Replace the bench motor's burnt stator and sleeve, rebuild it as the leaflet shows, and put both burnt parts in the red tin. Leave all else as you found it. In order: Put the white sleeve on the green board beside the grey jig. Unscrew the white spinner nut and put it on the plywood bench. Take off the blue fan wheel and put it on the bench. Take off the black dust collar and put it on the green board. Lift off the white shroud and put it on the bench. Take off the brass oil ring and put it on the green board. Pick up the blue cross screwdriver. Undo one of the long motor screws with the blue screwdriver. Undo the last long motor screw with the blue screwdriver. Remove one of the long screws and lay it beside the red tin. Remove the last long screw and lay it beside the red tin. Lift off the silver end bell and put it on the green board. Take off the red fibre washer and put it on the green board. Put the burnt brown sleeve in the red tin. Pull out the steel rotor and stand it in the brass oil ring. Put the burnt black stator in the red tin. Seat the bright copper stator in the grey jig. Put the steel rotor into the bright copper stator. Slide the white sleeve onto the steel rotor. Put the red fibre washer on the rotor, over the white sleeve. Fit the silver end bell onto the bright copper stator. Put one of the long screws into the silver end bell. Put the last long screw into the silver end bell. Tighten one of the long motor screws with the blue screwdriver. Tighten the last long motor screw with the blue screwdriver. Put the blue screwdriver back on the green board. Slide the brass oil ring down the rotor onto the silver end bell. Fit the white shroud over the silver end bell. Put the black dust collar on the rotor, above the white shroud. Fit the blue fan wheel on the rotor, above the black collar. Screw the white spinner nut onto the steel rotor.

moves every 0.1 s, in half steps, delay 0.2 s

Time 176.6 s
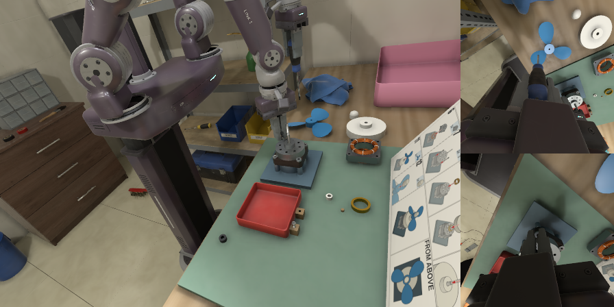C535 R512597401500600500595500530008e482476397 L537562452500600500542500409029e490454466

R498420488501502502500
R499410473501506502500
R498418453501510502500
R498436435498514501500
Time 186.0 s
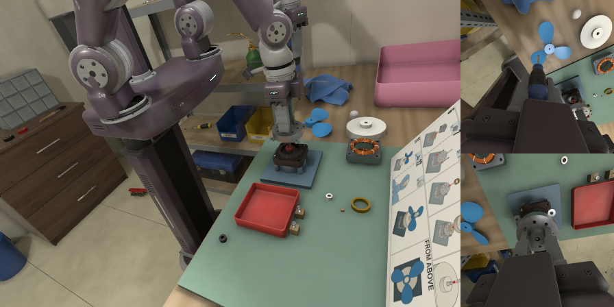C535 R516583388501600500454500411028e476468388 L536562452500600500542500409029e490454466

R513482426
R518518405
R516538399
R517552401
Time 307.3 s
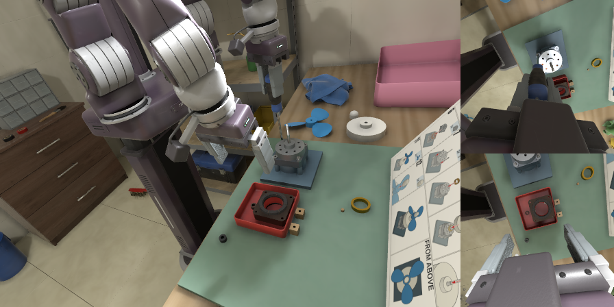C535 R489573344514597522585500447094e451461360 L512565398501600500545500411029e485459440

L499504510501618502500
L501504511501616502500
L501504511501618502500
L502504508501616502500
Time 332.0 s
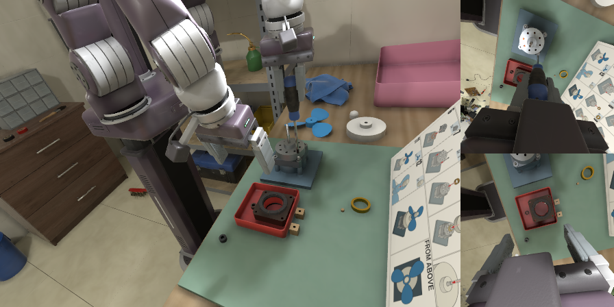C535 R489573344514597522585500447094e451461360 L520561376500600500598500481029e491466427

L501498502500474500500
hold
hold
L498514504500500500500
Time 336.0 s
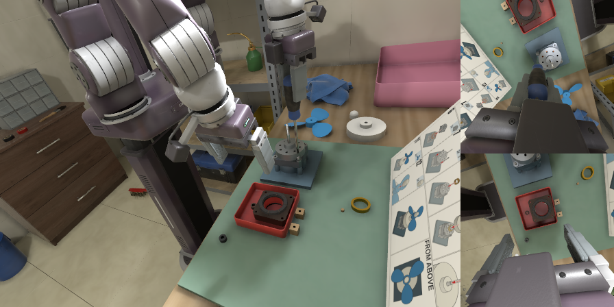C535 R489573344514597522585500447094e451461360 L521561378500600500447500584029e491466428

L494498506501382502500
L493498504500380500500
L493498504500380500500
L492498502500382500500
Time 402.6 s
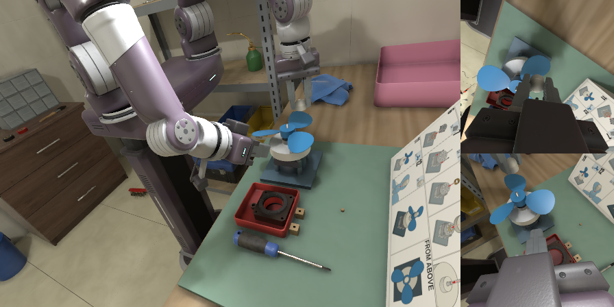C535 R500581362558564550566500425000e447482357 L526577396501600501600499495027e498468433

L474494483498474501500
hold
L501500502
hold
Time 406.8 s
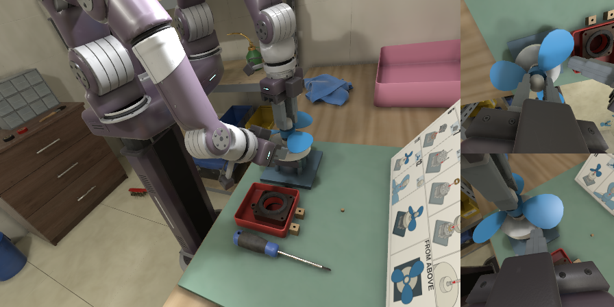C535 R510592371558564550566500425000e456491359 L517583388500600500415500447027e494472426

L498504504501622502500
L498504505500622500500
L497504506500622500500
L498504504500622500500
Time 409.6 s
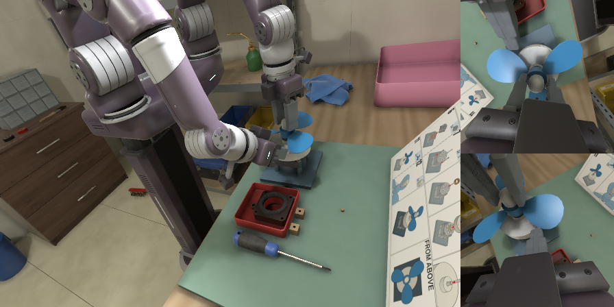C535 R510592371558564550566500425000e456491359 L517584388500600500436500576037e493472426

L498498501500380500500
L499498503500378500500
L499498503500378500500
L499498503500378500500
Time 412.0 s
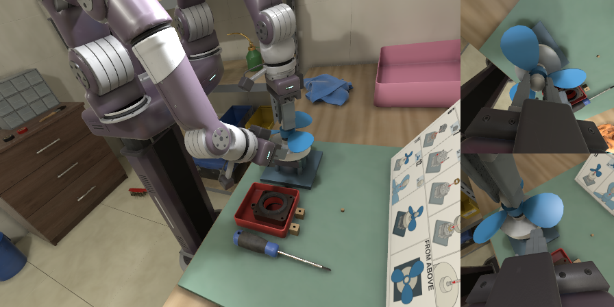C535 R510592371558564550566500425000e456491359 L517584388500600501500501400027e494472426

L499500503498622501500
L499500503498622501500
L497500502498622501500
L497500502500622500500
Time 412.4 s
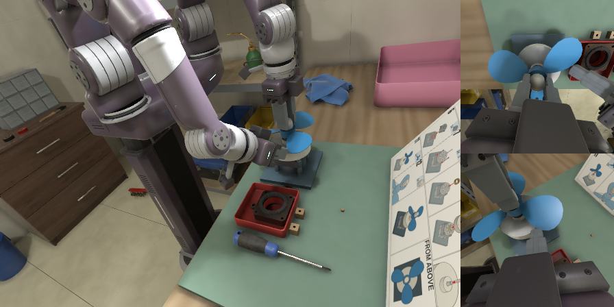C535 R510592371558564550566500425000e456491359 L517584388501600500422500437027e493472426

L497498502501622502500
L497498502501622502500
L497498502501622502500
L498498504501622502500
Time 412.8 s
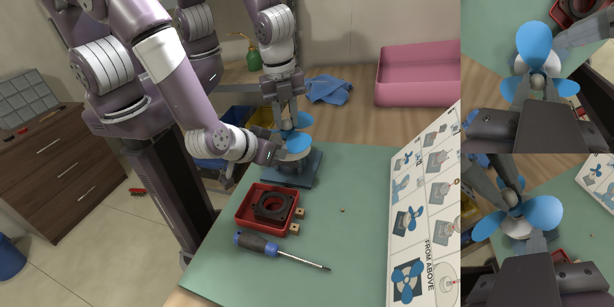C535 R510592371558564550566500425000e456491359 L517584388501600500402501522027e493472426

L498498504501622502500
L498500504501622502500
L498500504501622502500
L498498504501622502500
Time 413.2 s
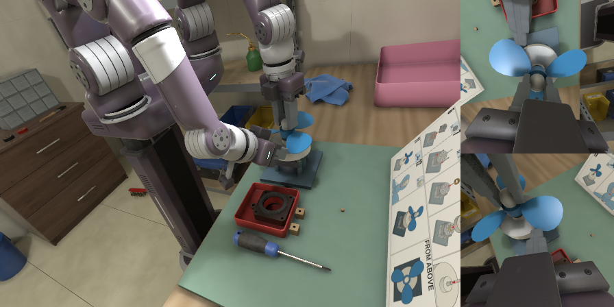C535 R510592371558564550566500425000e456491359 L517584388501600500446501584027e493472426

L498498504501622502500
L498498504501622502500
L498498504500614500500
L498498504500572500500
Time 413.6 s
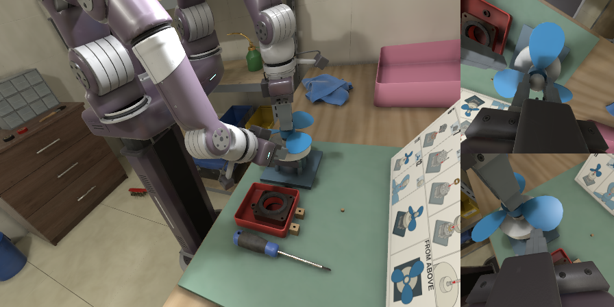C535 R510592371558564551566500425000e456491359 L517584388500600500532500595027e493472426

hold
hold
hold
L498498504500500500510
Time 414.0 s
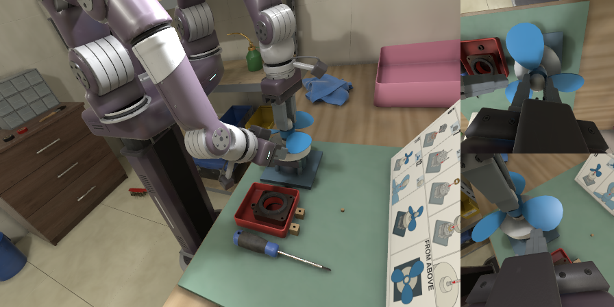C535 R510592371558564550566500425000e456491359 L517584388500600499568500573027e493472426

hold
L499498503
hold
L501500502500474500500
L499498503500426500500
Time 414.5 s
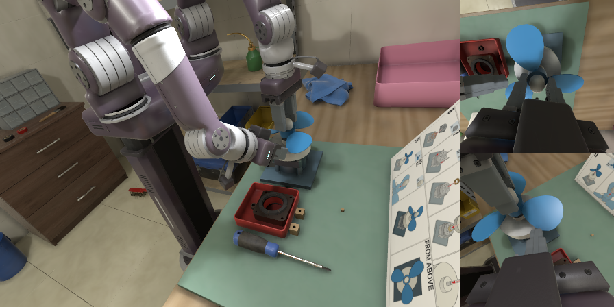C535 R510592371558564550566500425000e456491359 L516584388500600500568500573037e493472426

L498498501500392500500
L498498501500380500500
L499498503500378500500
L499498503500378500500
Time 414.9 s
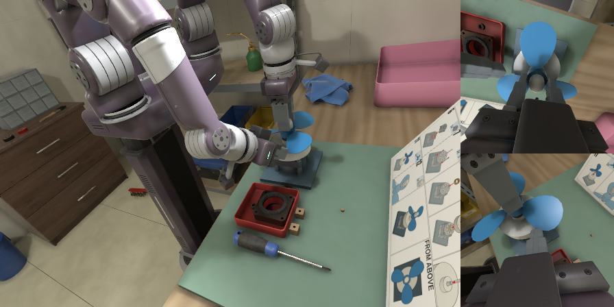C535 R510592371558564550566500425000e456491359 L517584388500600500530500596037e493472426

L499498503500378500500
L498500501500378500500
L498500501500378500500
L499498503500378500500
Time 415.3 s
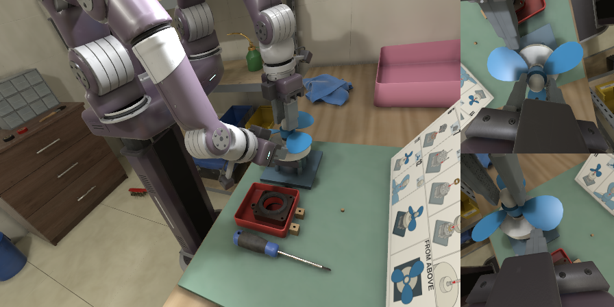C535 R510592371558564550566500425000e456491359 L517584388500600500444500583037e493472426

L499498503500378500500
L499498503500378500500
L499498503500378500500
L499498503500378500500
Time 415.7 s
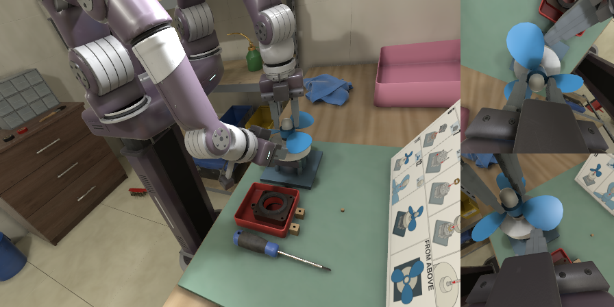C535 R510592371558564550566500425000e456491359 L517584388500600500400500509037e493472426

L498498501500378500500
L498498501500378500500
L499498503500378500500
L498500504500378500500
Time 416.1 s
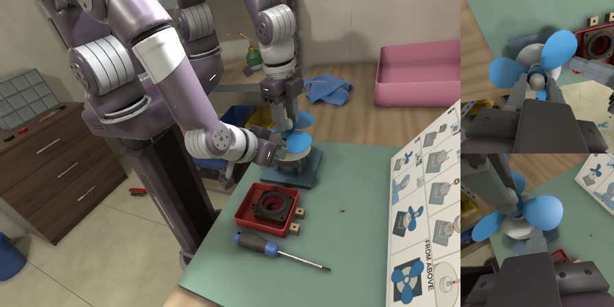C535 R510592371558564550566500425000e456491359 L517584388500600500439501421037e493472426

L498500504500378500500
L499498503500378500500
L499498503499378498500
L498498501499378498500
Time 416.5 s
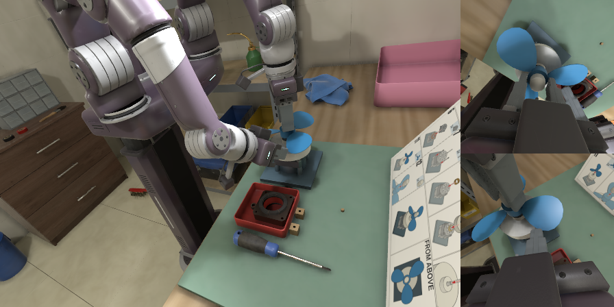C535 R510592371558564550566500425000e456491359 L517584388500600501513501401037e494472426

L498498501500406500463
L498498501500452500500
hold
hold
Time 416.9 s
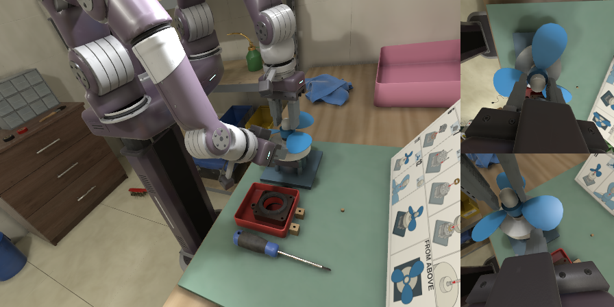C535 R510592371558564550566500425000e456491359 L517584388500600501581501442029e494472426

L499498503500528500500
L499498503498576501500
L499500503498610501500
L499498503500620500500
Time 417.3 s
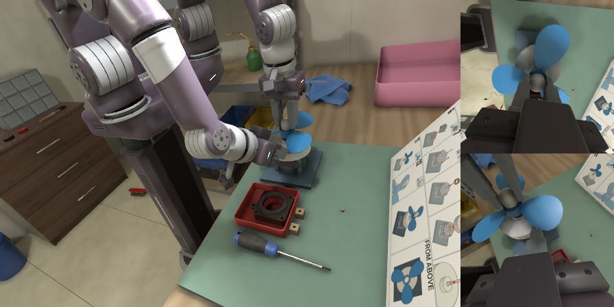C535 R510592371558564550566500425000e456491359 L517584388500600501581501441027e494472426

L499498503500620500500
L499498503498622501500
L498500501498620501500
L498500501498620501500
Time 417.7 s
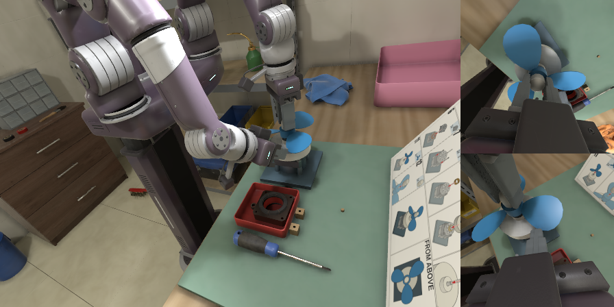C535 R510592371558564550566500425000e456491359 L517584388500600501510501401027e493472426

L498500501498622501500
L498500501498622501500
L497498502500624500500
L497498502501622502500
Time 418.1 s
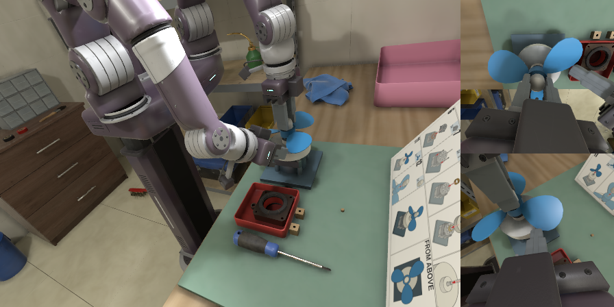C535 R510592372558564550566500425000e456491359 L517584388500600500430501429027e493472426

L497498502501622502500
L498498504499620503500
L498498504499622503500
L498498504501622502500
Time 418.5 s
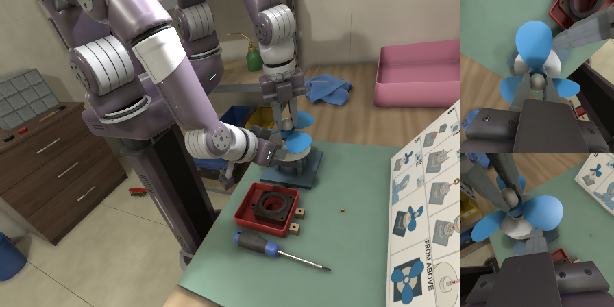C535 R510592371558564550566500425000e456491359 L517584388501600500402501522027e493472426

L497498502500622500500
L498498504500620500500
L498498504501620502500
L498498504501622502500
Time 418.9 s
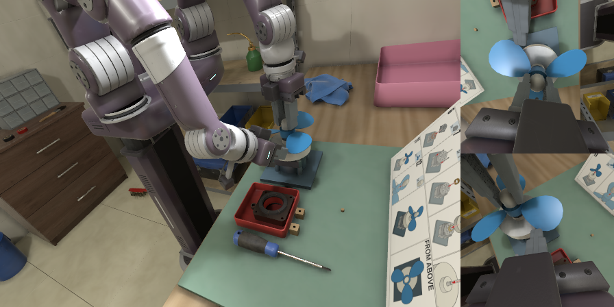C535 R510592371558564550566500425000e456491359 L517584388500600499446501584027e493472426

L498498504500622500500
L498498504500622500500
L498498504500596500500
L498498504500548500500
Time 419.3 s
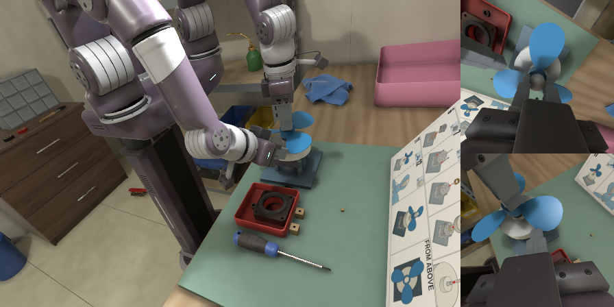C535 R510592371558564551566500425000e456491359 L517584388500600500531500595027e494472426

hold
hold
L499498503501500502510
hold
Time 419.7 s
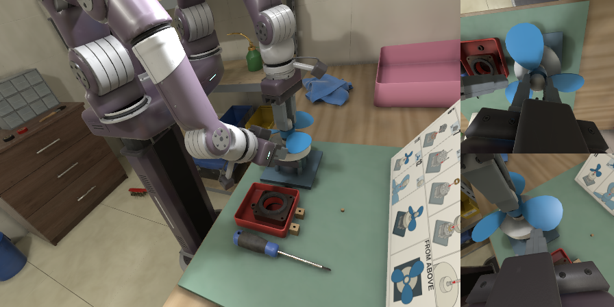C535 R510592371558564551566500425000e456491359 L517584388500600499569500573027e493472426

L498498504500498500500
hold
L499500503500492500500
L500500500500452500500
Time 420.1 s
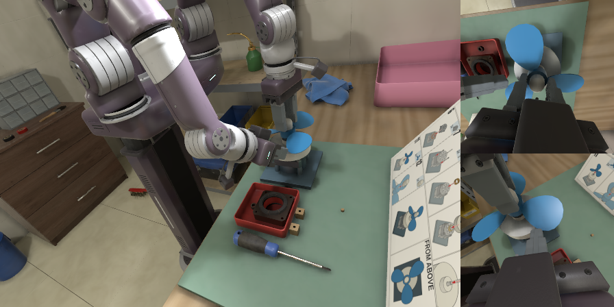C535 R510592371558564550566500425000e456491359 L517584388500600500569500573037e494472426

L500498500500406500500
L499498503500384500500
L499498503500380500500
L499498503500380500500
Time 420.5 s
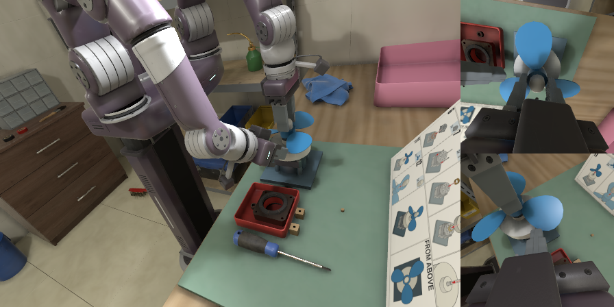C535 R510592371558564550566500425000e456491359 L517584388500600500540500591037e494472426

L499498503502380499500
L499498503502380499500
L498498501500380500500
L498498501500378500500
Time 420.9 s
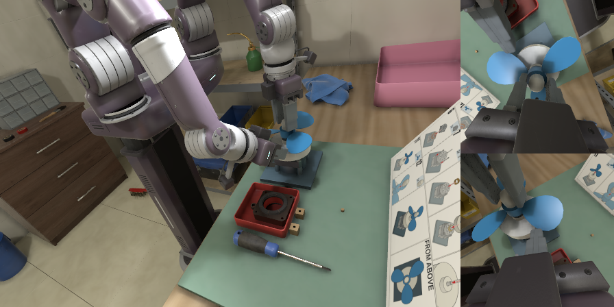C535 R510592371558564550566500425000e456491359 L517584388500600500455500589037e494472426

L498498504500378500500
L499498503500382500500
L499500503500382500500
L499500503500380500500
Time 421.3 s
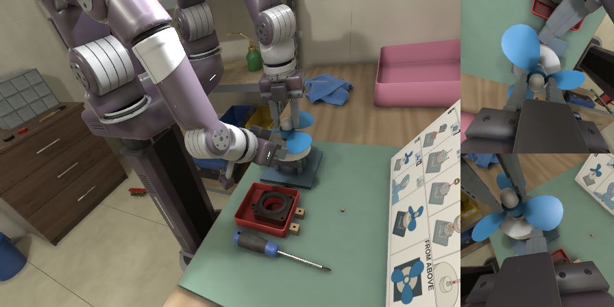C535 R510592371558564550566500425000e456491359 L517584388500600500402500522037e493472426

L498498501500380500500
L498498501500380500500
L499498503500380500500
L499498503500380500500
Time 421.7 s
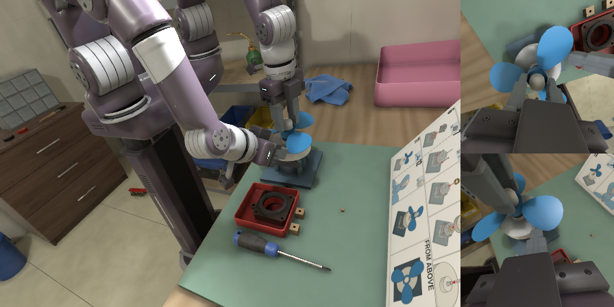C535 R510592371558564550566500425000e456491359 L517584388500600500428500431037e494472426

L499498503500380500500
L498498501500380500500
L498498501500388500463
L499498503500428500500
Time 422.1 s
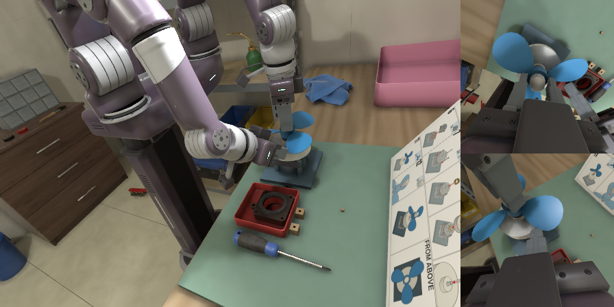C535 R510592371558564550566500425000e456491359 L517584388500600500496500400037e494472426

L499500503499474498500
L498500504499496498500
L499500503500508500500
L499500503500548500500
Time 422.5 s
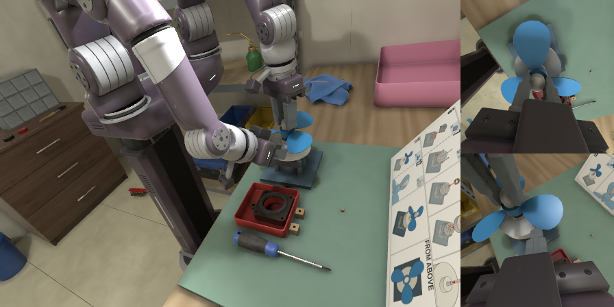C535 R510592371558564550566500425000e456491359 L517584388500600500548500412027e494472426

L499500503500592500500
L499500503500614500500
L499500503500620500500
L499500503500618500500
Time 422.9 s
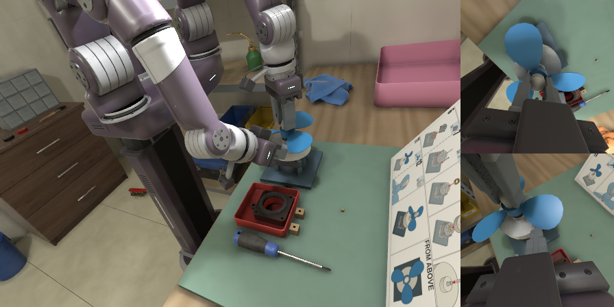C535 R510592371558564550566500425000e456491359 L517584388500600500506500400027e494472426

L498500501500618500500
L498500501500618500500
L497500502498616501500
L497500502499616503500
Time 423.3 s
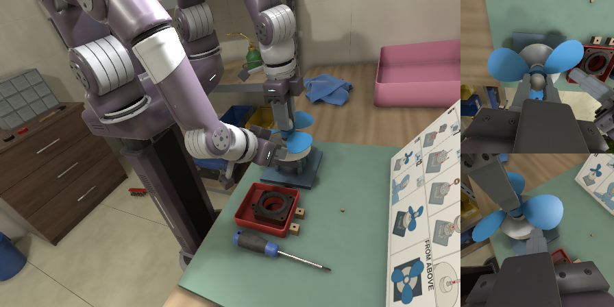C535 R510592371558564550566500425000e456491359 L517584388501600501428501431027e493472425

L499500503501618502500
L498500501501618502500
L497500502501616502500
L498500504500616500500
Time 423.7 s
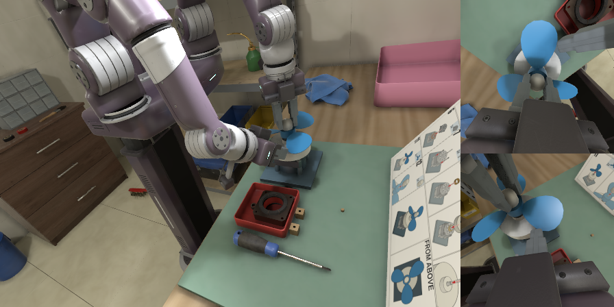C535 R510592371558564550566500425000e456491359 L517584388501600500400501510027e493472426

L498500504499618503500
L498500504501618502500
L498500504501616502500
L498500504501618502500
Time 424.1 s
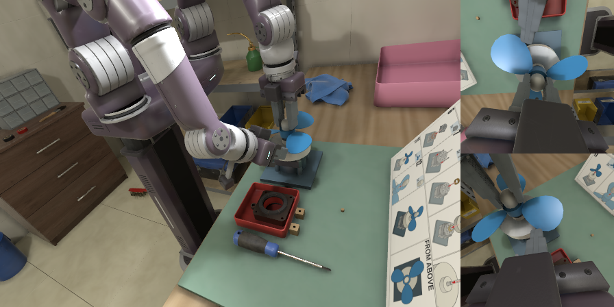C535 R510592371558564550566500425000e456491359 L517584388501600500434501575027e493472426

L498500504500610500500
L498500504500570500500
L498500504501528502500
hold
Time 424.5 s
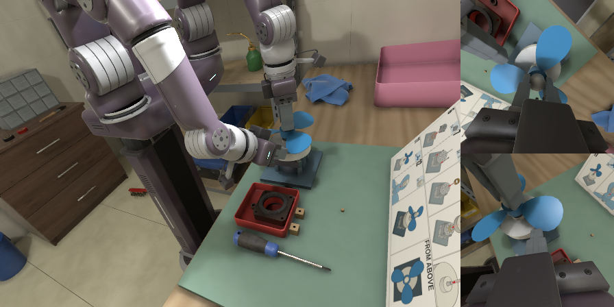C535 R510592372558564551566500425000e456491359 L517584388500600499517500599027e494472426

hold
R479472480 L498500504500494500500
R454446459499504503540 L498500504500488500518
R437444458501514518540
